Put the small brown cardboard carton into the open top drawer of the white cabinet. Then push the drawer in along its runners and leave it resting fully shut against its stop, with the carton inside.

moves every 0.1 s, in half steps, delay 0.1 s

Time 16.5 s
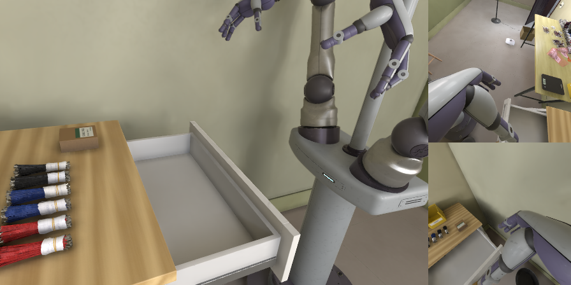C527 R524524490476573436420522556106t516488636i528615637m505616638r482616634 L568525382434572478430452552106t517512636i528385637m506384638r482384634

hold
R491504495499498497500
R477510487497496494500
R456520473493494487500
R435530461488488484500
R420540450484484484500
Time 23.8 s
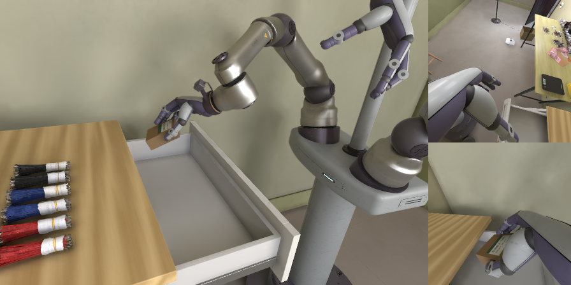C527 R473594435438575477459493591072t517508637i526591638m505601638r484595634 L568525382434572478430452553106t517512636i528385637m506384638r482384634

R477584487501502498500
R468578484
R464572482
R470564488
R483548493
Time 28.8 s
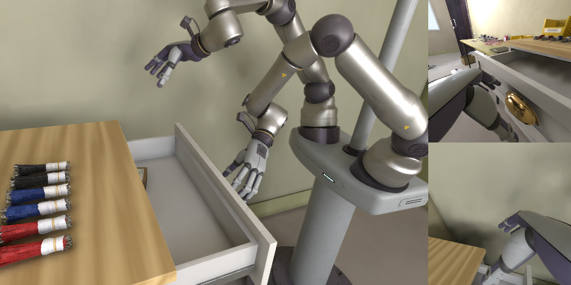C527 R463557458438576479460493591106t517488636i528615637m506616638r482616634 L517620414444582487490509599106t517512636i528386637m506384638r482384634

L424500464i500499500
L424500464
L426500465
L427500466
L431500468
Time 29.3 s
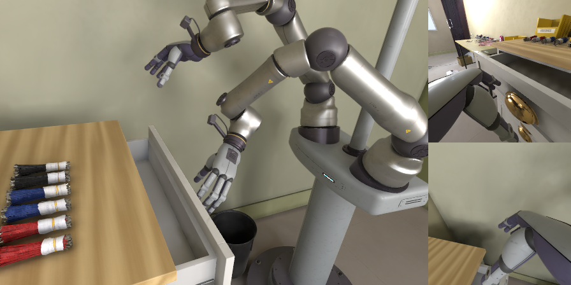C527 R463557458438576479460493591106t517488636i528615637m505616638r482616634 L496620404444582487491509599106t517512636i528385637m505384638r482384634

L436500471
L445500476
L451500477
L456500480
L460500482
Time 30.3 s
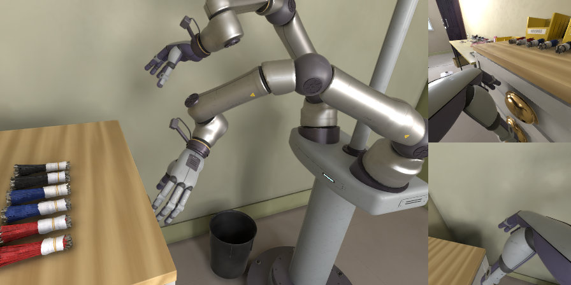C527 R463557458438576479460493591106t517488636i528615637m505616638r482616634 L475620394444582487491509599106t517512636i528385637m505384638r482384634

L490500494
L490500497
L492500498
hold
hold
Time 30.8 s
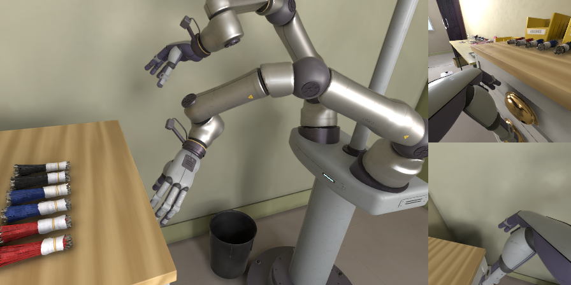C527 R463557458438576479460493591106t517488636i528615637m506616638r482616634 L473620393444582487490509599106t517512636i528385637m505384638r482384634

L503498502
L517496507
L536492518
L549490523
L555488524
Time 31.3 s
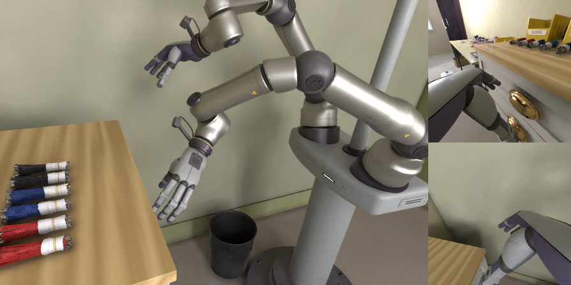C527 R463557458439576479460493591106t517488636i528615637m505616638r482616634 L479618397444582487491509599106t517512636i528385637m506384638r482384634

L555488524
L541490521
L525496512
L512498507
hold
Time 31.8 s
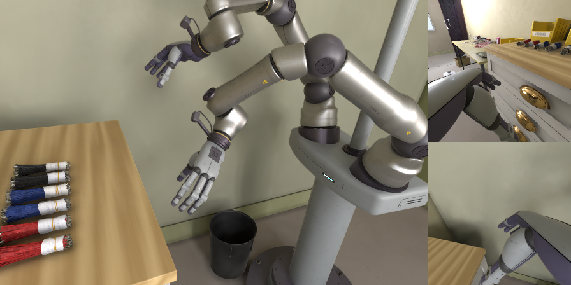C527 R463557458439576479460493591106t517488636i528615637m506616638r482616634 L489616401444582487491509599106t517512636i528385637m506384638r482384634

hold
hold
hold
hold
hold
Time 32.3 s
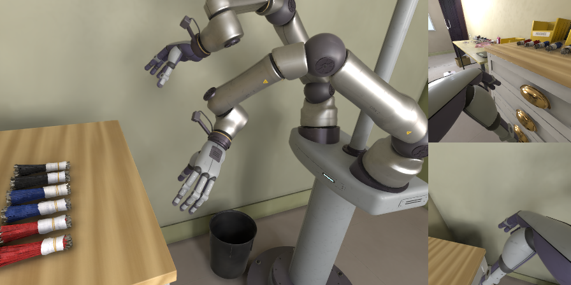C527 R463557458438576479460493591106t517488636i528615637m505616638r482616634 L489616401444582487491509599106t517512636i528385637m506384638r482384634

hold
hold
hold
hold
hold
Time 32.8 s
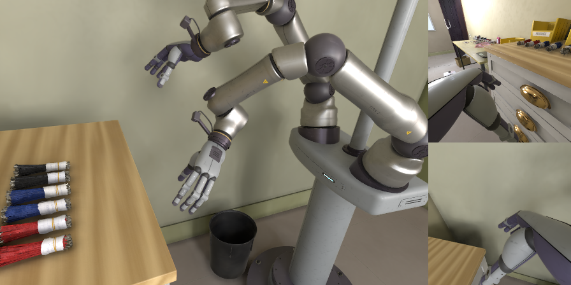C527 R463557458438576479460493591106t517488636i528615637m505616638r482616634 L489616401444582487491509599106t517512636i528385637m506384638r482384634

done
